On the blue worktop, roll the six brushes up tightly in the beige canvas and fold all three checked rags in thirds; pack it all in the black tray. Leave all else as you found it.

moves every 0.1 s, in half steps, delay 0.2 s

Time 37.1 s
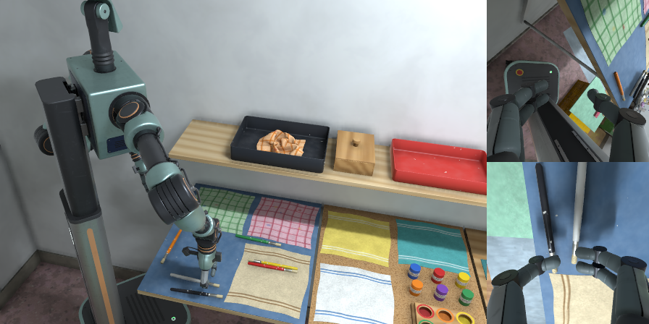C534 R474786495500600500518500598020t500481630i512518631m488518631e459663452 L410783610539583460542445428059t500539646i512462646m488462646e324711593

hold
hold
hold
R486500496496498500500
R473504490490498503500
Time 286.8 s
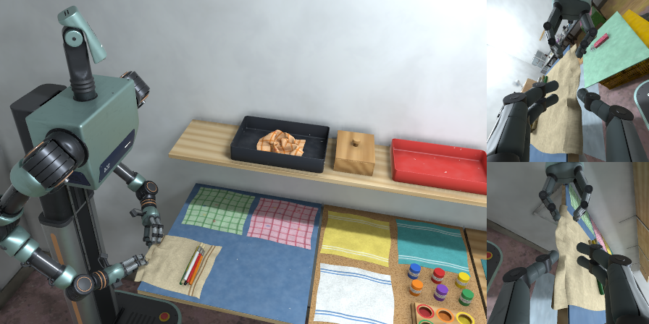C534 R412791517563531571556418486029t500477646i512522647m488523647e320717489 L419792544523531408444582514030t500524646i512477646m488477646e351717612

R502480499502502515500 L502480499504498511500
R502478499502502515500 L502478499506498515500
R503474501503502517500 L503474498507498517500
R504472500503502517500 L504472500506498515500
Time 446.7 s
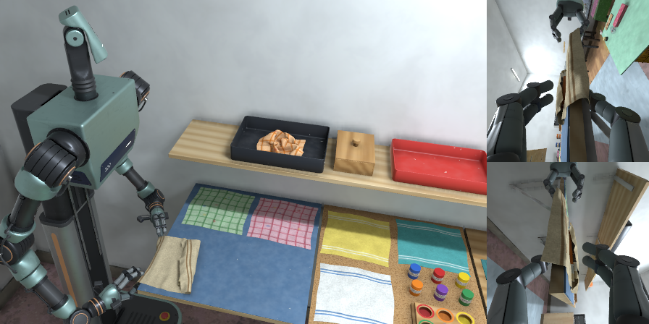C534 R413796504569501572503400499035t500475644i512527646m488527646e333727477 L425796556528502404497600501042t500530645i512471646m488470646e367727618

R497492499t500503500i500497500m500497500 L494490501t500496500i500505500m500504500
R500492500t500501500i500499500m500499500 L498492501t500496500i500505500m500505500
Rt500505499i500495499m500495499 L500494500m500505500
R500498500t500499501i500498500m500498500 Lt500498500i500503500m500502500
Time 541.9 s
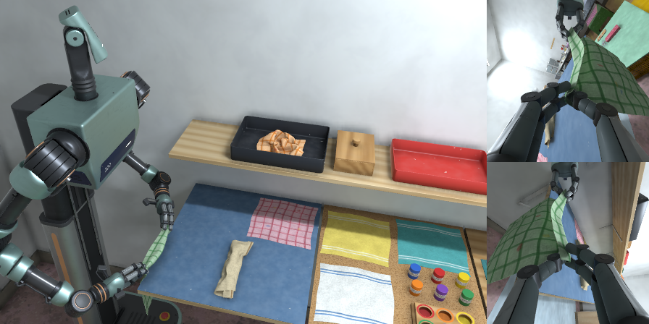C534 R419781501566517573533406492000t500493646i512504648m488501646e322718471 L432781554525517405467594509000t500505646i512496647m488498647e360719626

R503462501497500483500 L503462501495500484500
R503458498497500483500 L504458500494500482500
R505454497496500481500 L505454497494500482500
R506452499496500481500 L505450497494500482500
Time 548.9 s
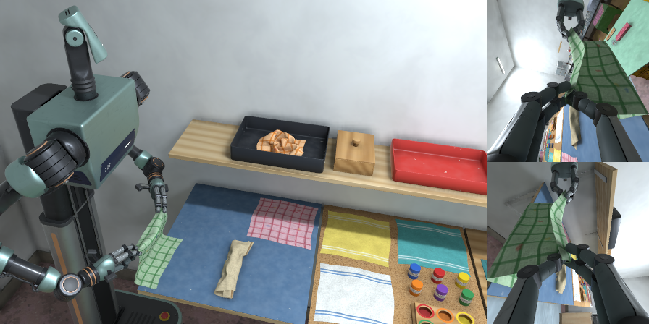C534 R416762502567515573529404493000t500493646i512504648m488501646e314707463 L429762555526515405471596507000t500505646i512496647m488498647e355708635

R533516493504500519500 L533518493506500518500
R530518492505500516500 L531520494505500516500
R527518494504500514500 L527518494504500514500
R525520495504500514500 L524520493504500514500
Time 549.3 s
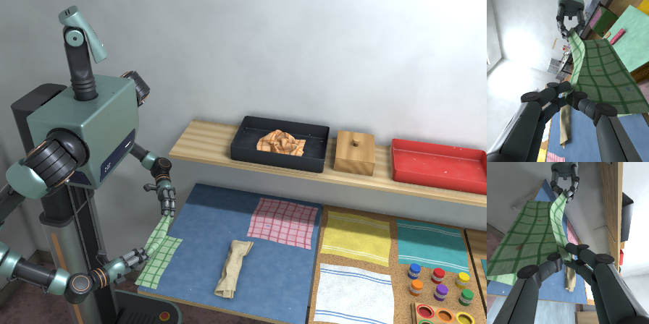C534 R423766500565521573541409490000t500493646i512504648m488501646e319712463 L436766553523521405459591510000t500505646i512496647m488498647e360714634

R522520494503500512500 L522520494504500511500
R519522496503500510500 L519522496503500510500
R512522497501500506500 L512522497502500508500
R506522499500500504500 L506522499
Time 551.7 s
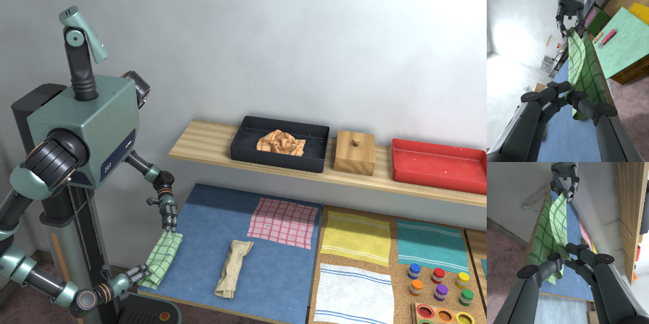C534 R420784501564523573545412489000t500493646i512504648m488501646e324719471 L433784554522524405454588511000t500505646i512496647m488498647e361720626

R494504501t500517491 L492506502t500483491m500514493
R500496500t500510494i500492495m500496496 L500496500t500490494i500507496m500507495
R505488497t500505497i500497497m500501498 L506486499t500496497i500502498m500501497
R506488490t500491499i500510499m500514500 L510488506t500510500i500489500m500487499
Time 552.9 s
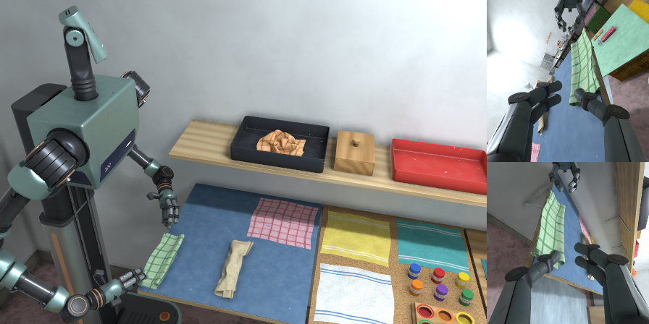C534 R417783493565525572546412489023t500479646i512519646m488519647e321715462 L434783562525525406454588511020t500519646i512482647m488482646e362716634

R480510505498506501500t500497500 L482510506503494501500t500503500i500496500m500497500
R475512505498506501500t500496500i500504500m500504500 L476512507504494500500t500504500i500496500m500495500
R477514504496506500500t500498500 L475512505503494498500m500497500
R486510504 L485508502i500498500
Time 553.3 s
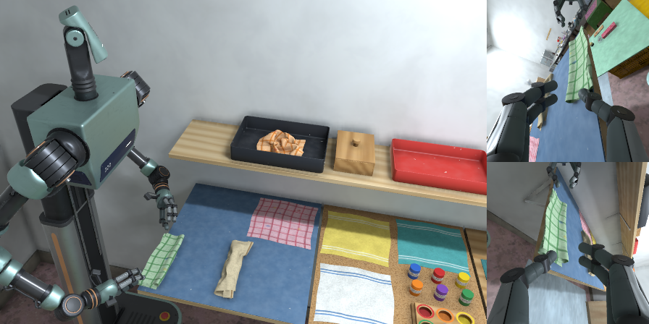C534 R413785494568526568546412489034t500474646i512525647m488525647e319713465 L431785564529526408454588511033t500526646i512475647m488475646e359713634

hold
hold
L503500501
hold
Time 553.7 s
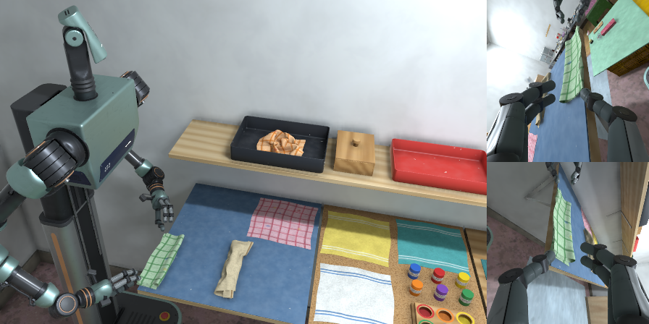C534 R411787494570528566545412489038t500472646i512527647m488527647e318712466 L428786564531527409455589511037t500528646i512473647m488473647e358713633

hold
R493506504498504501500 L493506500501498502500
R487512510497508502500 L485514497503496501500
R489514513496512505500 L484516493504496502500
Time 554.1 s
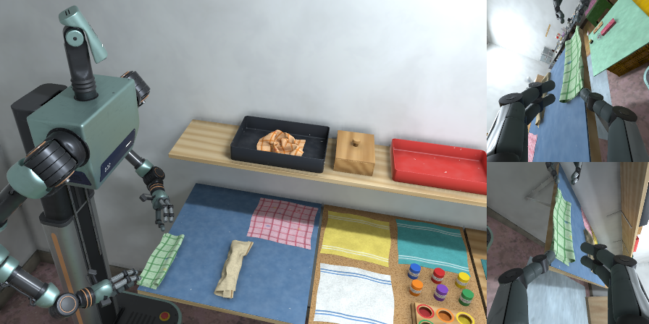C534 R411787494570528566545412489038t500472646i512527647m488527647e317712467 L428787564531527409455589511038t500528646i512473647m488473647e357713632

R495514515494514506500 L490514490504496502500
R500514521491516505500 L492514482504494502500
R505514525490520506500i500499500m500499500 L494514473504494502500i500501500m500501500
R508514530489522509500 L494514466505494504500
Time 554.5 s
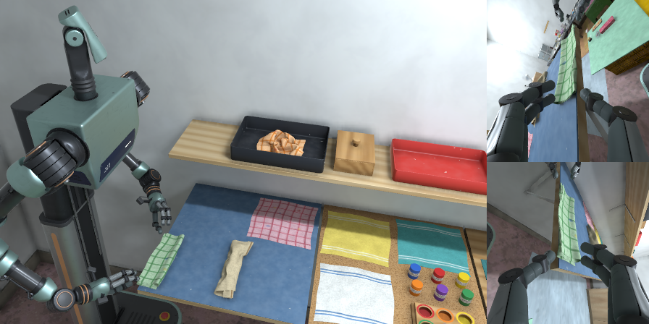C534 R409790497575532558547413488038t500472646i512527647m488527647e315710475 L425790563534530411453588512038t500528646i512473647m488473647e354713628

R509512532487522510500 L493514465506494506500t500499500
R509508527490520510500 L495510468506494506500i500501500
R510506522493516511500 L498508473505494509500
R512506514496510514500 L505504481506496510500
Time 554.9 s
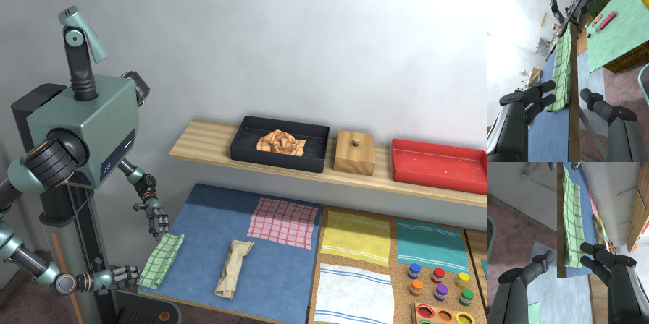C534 R410793503581542542550414488037t500472646i512526647m488527647e314708492 L423793556537534414450586512037t500527646i512474647m488474647e350714618

R516502504499506514500 L514502488506496515500
R521502500503502517500 L520502491507498519500
R524502498505502520500 L523502491507498519500
R523502496503502521500 L521502492507498519500
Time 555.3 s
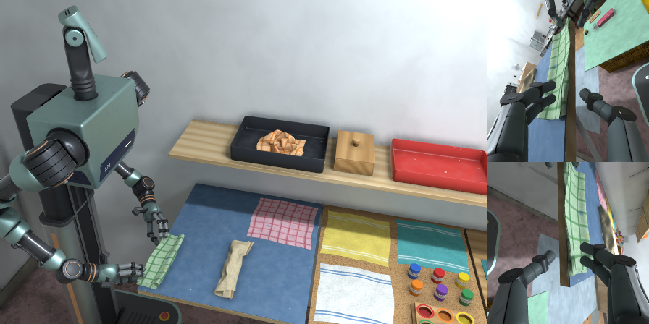C534 R413794505579551535558420486037t500472646i512526647m488526647e315707499 L425795552537542417442580514036t500527646i512474647m488474647e350714615

R519502496502502520500 L518502494506498518500
R512500497505500516500 L512500497504498511500
R508500498504500511500 L506500499502500508500
R506502499503500512500 L503500498501500506500
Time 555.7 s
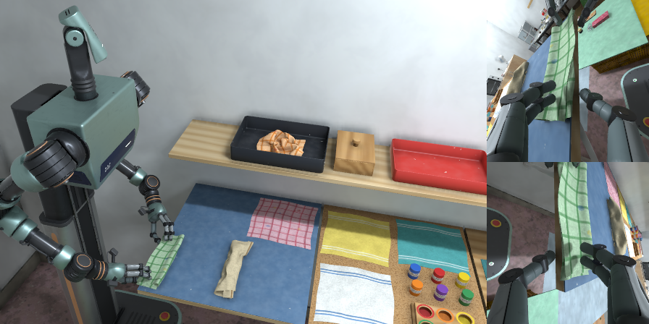C534 R417795505571561535569429483037t500472646i512526647m488526647e317709500 L429795551532550419431571517036t500527646i512474647m488474647e351716613

R506500499504500514500 L503500498502500508500
R506500499504500519500 L506500499505500516500
R506502499506500522500 L506502499506500522500
R504502500505500516500 L504502500505500516500
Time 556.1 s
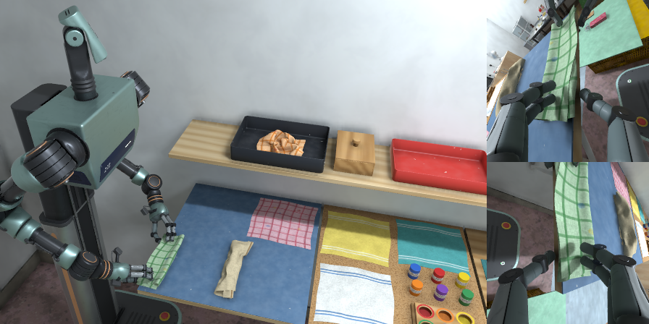C534 R418795505565566537575437481037t500472646i512526647m488526647e318711500 L429796550529553420427566518036t500527646i512474647m488474647e352717613

hold
Lm500501500
hold
Rt500501500 L502502499m500502500
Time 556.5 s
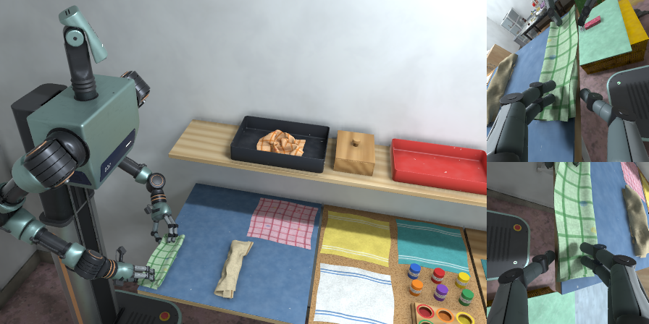C534 R419796505559571539581444480038t500472646i512526647m488527647e320712500 L430796550524557422421559519036t500527646i512474647m488473647e353718613

R502502499500500504500i500499500m500497500 L502502499500500504500m500503500
R502504499501500506500t500504500i500496500m500495500 L502502499t500497500i500503500m500505500
R500504500500500500500t500503499i500498499m500497499 L499504498499500498500t500496499m500503499
R495504503499500491500t500507498i500495499m500493499 L496504500498500489500t500492498i500506499m500506499
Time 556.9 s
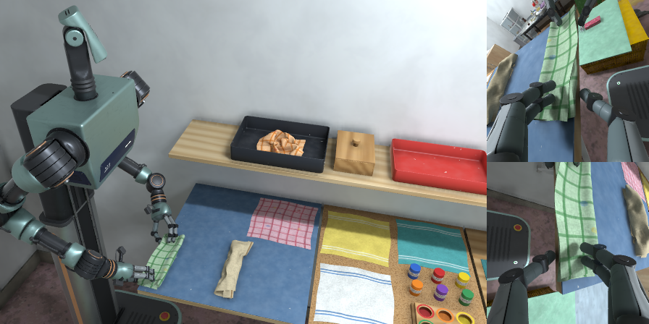C534 R419796504558572539581445480037t500473646i512526647m488528647e320713500 L430796551523558422421558519036t500527646i512474647m488473647e353718613

R492504502497500483500t500501500i500499500m500498500 L492506502497500483500t500499500i500501500m500501500
R492504502495500480500t500505499i500497500m500495499 L492504502494500478500t500496499i500504499m500505499
R492504502494500478500t500501501i500498501m500497500 L489502502492500474500t500492498i500507498m500510498
R491502501493500476500t500503501i500496501m500495500 L489502502492500474500t500485495i500511497m500514497
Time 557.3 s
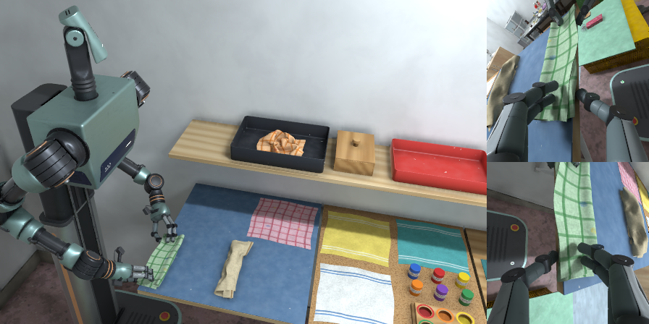C534 R418796505564567538576438481030t500477645i512522646m488527647e318711500 L429796551528554420427566518029t500522645i512478646m488473647e351717613

R493502500495500484500t500502501i500496500m500495500 L496502500497500483500t500500502i500501501m500502501
Rm500495500 L500502500t500504503i500499502m500503501
R502500499m500494500 Lt500502502i500499501m500503500
Rt500502499m500498499 Lt500495498i500503499m500506498
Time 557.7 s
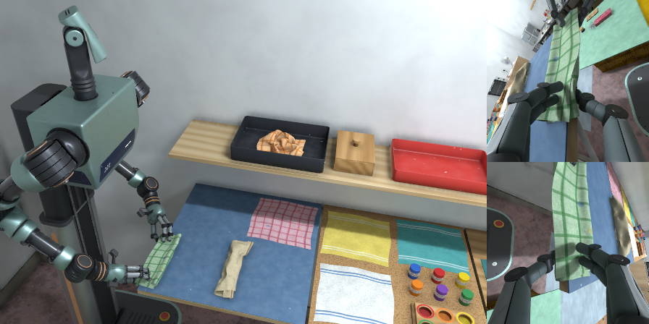C534 R416797505572559535567428483023t500481646i512519647m488523647e317709500 L427797551536546418438577515015t500514644i512485645m488478646e351716613

R502500499499500498500t500508497i500494498m500494498 L502500499500500500500t500493497i500505498m500507498
R498502501497500490500t500514495i500490497m500489496 L497502499497500490500t500494498m500507498
R495502503495500480500t500515494i500488496m500487496 L496504500494500478500t500499500i500501500m500505499
R492502502495500471500t500508498i500495499m500491498 L494504501492500470500
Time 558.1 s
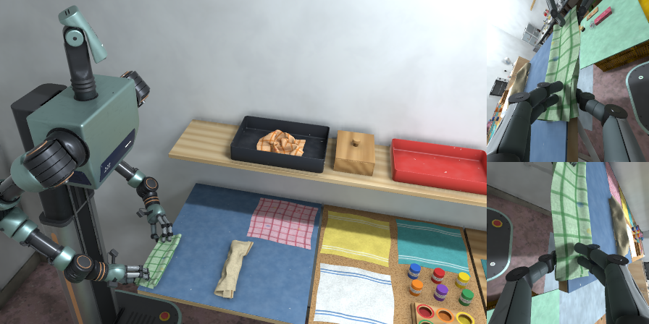C534 R416796505573558535566427484016t500485644i512515646m488521646e317709500 L427797551536545418439577515012t500513643i512487645m488479646e350716613

R494504501494500469500t500501500i500500501m500496499 L494504501492500466500t500500501
R496506500492500470500t500497502i500502502m500498500 L494504501492500466500t500498500i500501500m500505499
R496504500492500470500t500498501i500500501 L496504500493500467500t500497499i500503500m500505499
R496502500494500473500t500500501i500499500m500497500 L496502500494500473500t500496499i500504500m500505499
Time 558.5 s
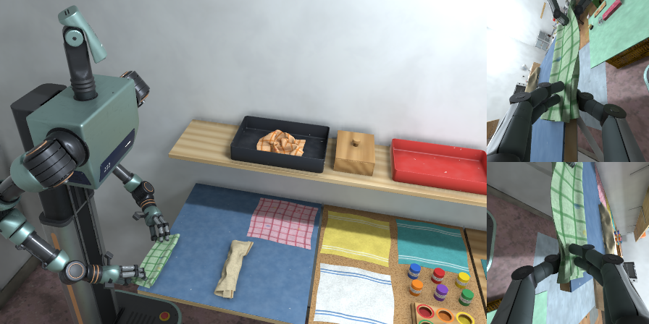C534 R414797506584543533549414488004t500492642i512510645m488517645e317710499 L426797551545530416458590510010t500511644i512487645m488482646e352718612

R496500500495500480500t500502499i500498499m500496499 L497500502496500481500t500496498i500504499m500506498
R497498499497500490500t500504499i500497499m500495499 L498498501497500490500t500495499i500504499m500506499
Rt500503499 L500496500t500495498i500504498m500506498
R500498500500500500500 Lt500495498i500505498m500506498
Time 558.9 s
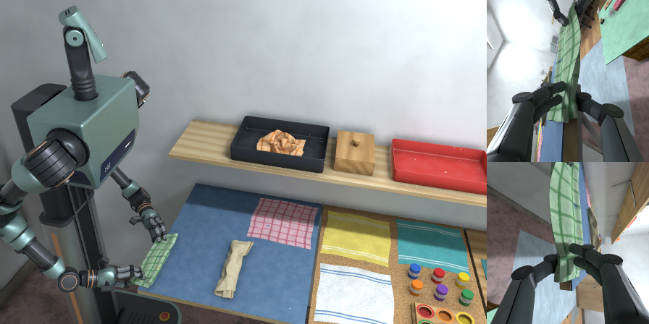C534 R413797506590530531534406492004t500491643i512509645m488515645e319713498 L425797552549519415475597506002t500507642i512490645m488486645e354720611

Lt500494498i500506498m500507498
Lt500494497
Lt500493497i500507498m500508498
Lt500492496i500508497m500509497
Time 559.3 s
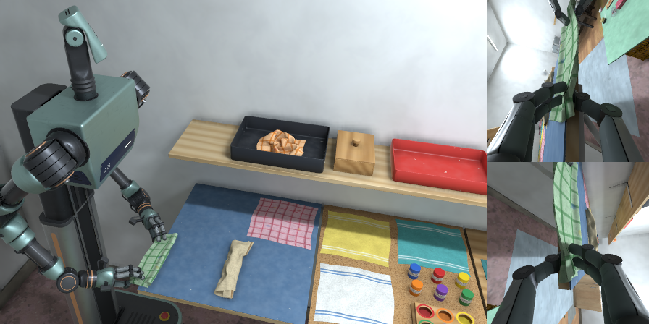C534 R413796506590529531533406492001t500492643i512509645m488513645e319713498 L425797552550518415475597506000t500506643i512491645m488487645e354720611

Lt500491496i500509497m500510497
L500500500t500490495m500510496
R500496500 L498498501
R498492501 L498494501i500510496
R498488501 L498490501
R500486500 L500486500
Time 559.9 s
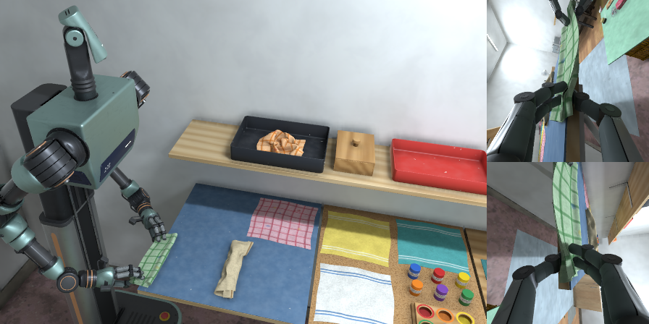C534 R413796506590529531533406492001t500493643i512509645m488513645e318712498 L424796552550518415475597506000t500505643i512491645m488488645e354719611

R503482498501500502500i500498500 L502480499501500506500m500508497
R505476497501500506500m500499500 L503476498504500511500
R508472498503500512500t500502500 L508472498506500518500
R511468498505500516500m500499500 L512468497505500525500
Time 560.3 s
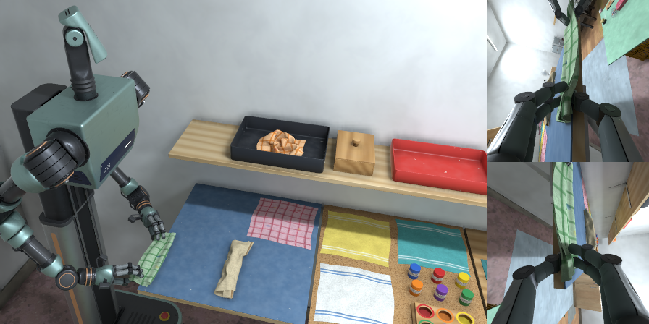C534 R413793506590530531534406492000t500493643i512508645m488512645e316709499 L424793552549520415472596507000t500505643i512492645m488491644e350716612

R512468497506500518500i500498499m500499500 L514466496504500528500
R514468496505500520500t500502499i500497499m500498500 L514468496506500527500
R516468495505500520500 L514470496508500526500
R516470495506500518500t500503499 L516470495507500524500
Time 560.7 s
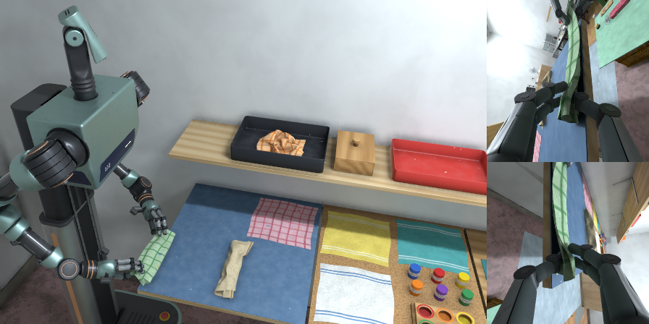C534 R415786506586540532546412489000t500493643i512508645m488511645e313704501 L426786551544532416456589511000t500505643i512492645m488491644e346711614

R516470495506500518500 L516470495504500523500
R516470495505500520500 L519470496504500523500
R519472496506500522500 L519472496504500523500
R520472495507500524500 L520472495504500523500
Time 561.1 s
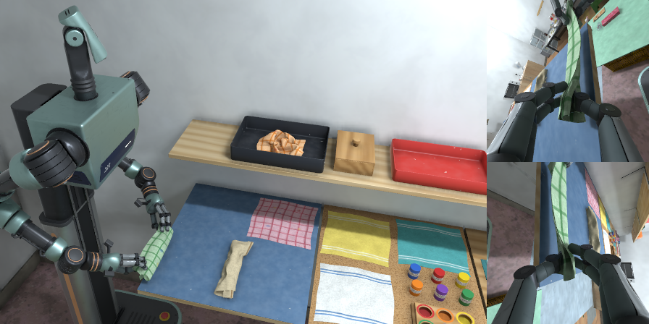C534 R418780505579551534558419486000t500493643i512508645m488510645e312701502 L429780550537543418441579515000t500505643i512492645m488491644e345709616

R522472494507500524500m500498499 L520472495506500522500
R522472494505500525500 L522470494507500524500
R522474494505500525500 L522472494504500523500
R522474494507500524500 L522474494503500521500
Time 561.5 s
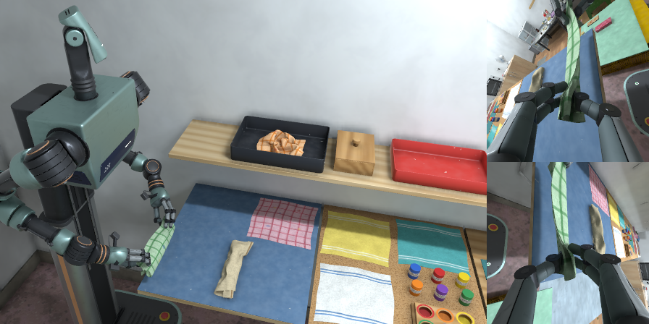C534 R422774504569562536570431483000t500493643i512508645m488510645e314704504 L433774550529552420429568518000t500505643i512492645m488491644e348711617

R514484496505500516500 L514484496504498514500
hold
hold
R499500498500500500500 L500500500
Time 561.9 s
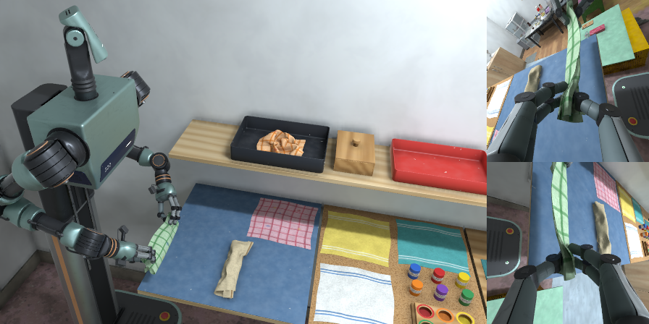C534 R425770503560570538579442481000t500493643i512508645m488510645e318708505 L437770549523558422420557519000t500505643i512492645m488491644e350714617

hold
L502500499
R504502500 L503502498
R514510496 L514508496
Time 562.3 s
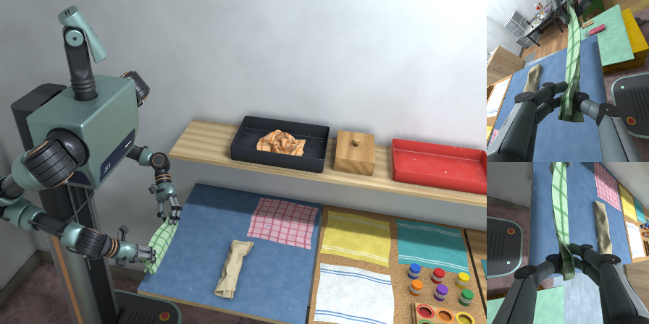C534 R425770503560570538579442481000t500493643i512508645m488510645e318708505 L436770549523558422421558519000t500505643i512492645m488491644e351714617

R524518493 L524516493
R526520492 L527522494
R522522494 L522522494499500498500
R516522495499500498500 L516522495
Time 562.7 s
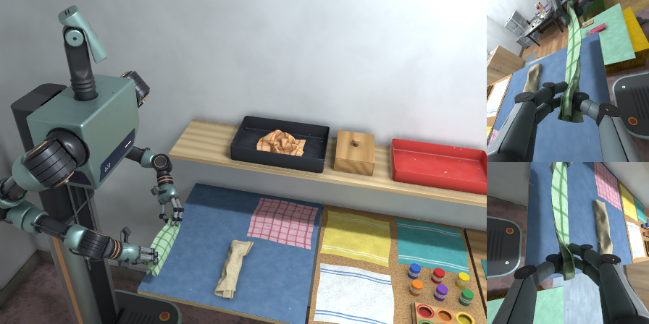C534 R428773502560570538579442481000t500493643i512508645m488510645e321713503 L440773548523558421421558519000t500505643i512492645m488491644e354718615

R508522498498500497500 L511522498501500497500
R500524500499500494500 L503524501500500496500
R498524501498502492500 L496524500498500492500
R494524501498500489500 L494524501497500488500
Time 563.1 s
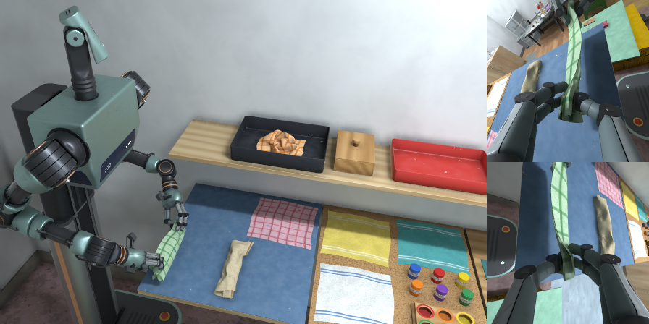C534 R431778501561569538578441481000t500493643i512508645m488510645e323715501 L443778547524557421422559519000t500505643i512492645m488491644e356721614

R490524503497500488500 L492524502497500488500
R488522503495500484500 L488522503496500486500
R483520503494500482500 L483522503497500483500
R479520503496500481500 L478520506496500481500
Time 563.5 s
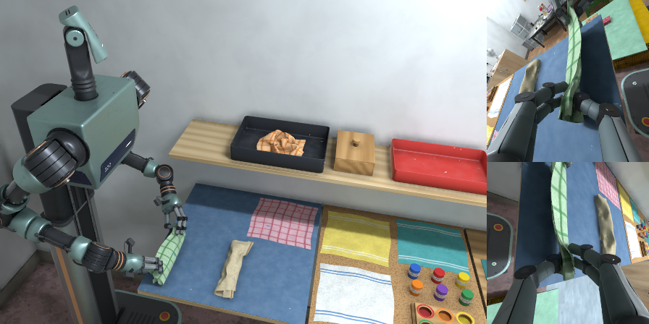C534 R430783502567564537573434482000t500493643i512508645m488510645e321713501 L441783547528553420427566518000t500505643i512492645m488491644e355720614

R475520505495500480500 L476518507496500481500
R473520506495500480500 L473520506495500480500
R473518506495500480500 L475518505494500478500
R473516506496500481500 L473516506493500476500
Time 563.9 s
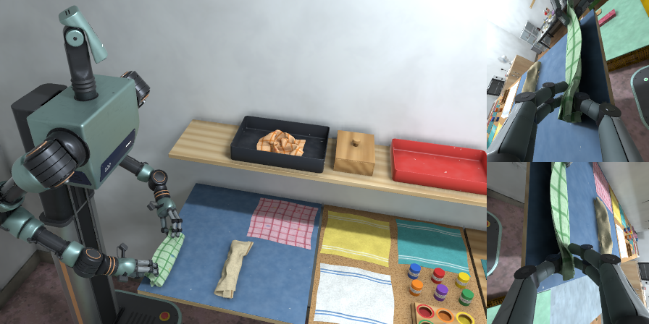C534 R425787503576555535563423485000t500493643i512508645m488510645e318710500 L437788549535546418437576516000t500505643i512492645m488491644e352717613

R475514505495500484500 L473514506494500473500
R475512505495500484500 L473514506494500473500
R476512507495500484500i500496499 L474514508494500473500
R476514507496500481500 L476512507494500473500
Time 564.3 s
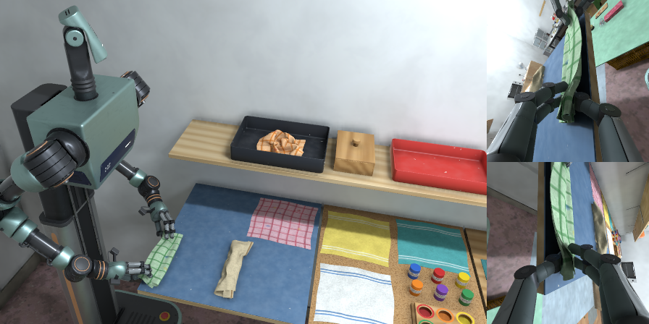C534 R420791504583546533552415487000t500494643i512508645m488510645e316709499 L431791550543535417452587511000t500505643i512492645m488491644e350716613

R478514506495500480500 L478512506496500477500
R485512502495500484500 L486514504497500483500
R491514501497500490500 L492514502498500489500
R497516499497500495500t500504499m500498500 L498514501
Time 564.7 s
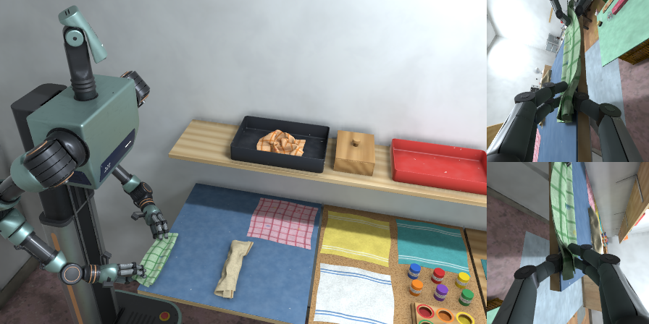C534 R414793506588535531540409490000t500494643i512508646m488510645e317710499 L426794551548523416468594508000t500505643i512492645m488491644e352717612

R500514500t500503499 L500514500499502498500
R502508499 L500510500
R502504499500500500500t500504498i500495498m500496498 Lm500508497
Rt500506498i500494498m500494498
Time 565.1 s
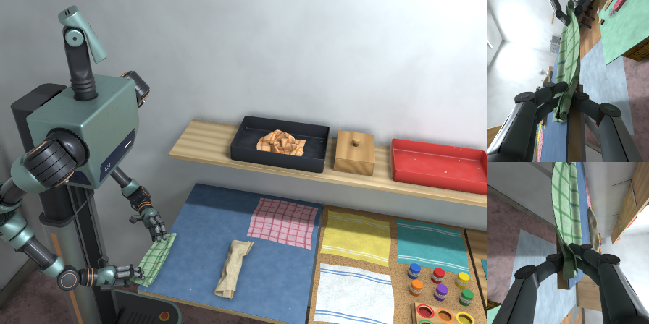C534 R413796506590532531536407491000t500494644i512508646m488512646e318712498 L425796552549520415472596506000t500505642i512492645m488489645e354719612

Rt500508497i500492497m500492497
Rt500509496i500491496m500491497 Lt500491496
Rt500510495i500489496m500489497
Rt500511494i500488495m500488496
Lt500491495i500510496
R502502499502500503500 L502502499502500503500t500491496
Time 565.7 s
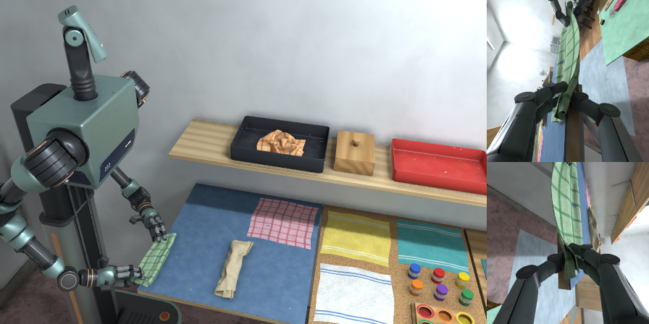C534 R413796506590532531536407492000t500495644i512508646m488512646e318712498 L425796552549520415472596506000t500504643i512492645m488489645e354719612

R504502500504500511500t500506497i500493497m500492497 L503502498503500510500t500496498i500506498m500507498
R508502498504500519500t500497500i500500499m500497499 L506502499505500516500t500504501i500499500m500502500
R508502498505500520500t500492501i500504500m500500501 L506502499505500520500t500508502i500497501m500500501
R508502498505500520500t500490502i500506501m500501501 L506502499506500522500t500510503i500495501m500499501
R508502498505500520500i500506501 L508500498506500522500t500508502i500495501
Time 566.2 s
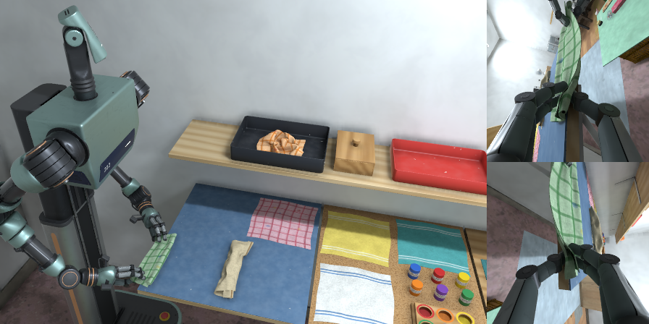C534 R414796506587538532543410489000t500493644i512508646m488513646e317710499 L425796552547525415465593508000t500506643i512491646m488487646e352718612

R508500498505500520500t500494501i500505501m500501500 L508500498506500522500t500506501i500495501m500500499
R509500499506500522500t500497500i500503500m500499499 L508500498508500526500i500497500
R511500498506500527500t500496500i500504500m500501499 L508500498508500530500t500504500i500495500m500499499
R512498497507500528500m500500498 L511498498507500533500m500500499
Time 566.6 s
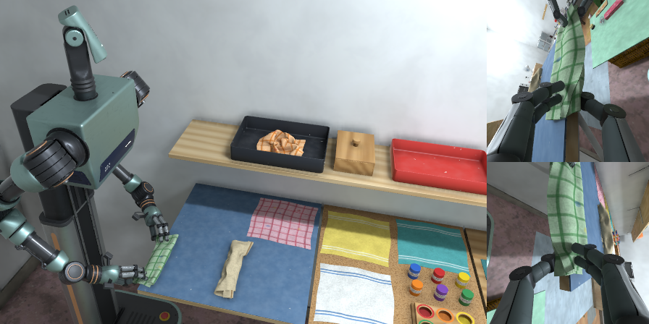C534 R415796506581549534555418487015t500484646i512514647m488518648e316709499 L426797551542535416451586512014t500516646i512486647m488483647e351716613

R513498495507500528500t500495500i500505500m500502498 L512500497509500532500t500505500i500495500m500498499
R513500495507500528500i500504500 L514500496508500530500i500496500
R513500495507500528500t500495500i500506500m500504499 L512500497507498528500t500506500i500495500m500498499
R511500496506502527500t500496500m500503500 L513500499508498526500i500496500m500499499
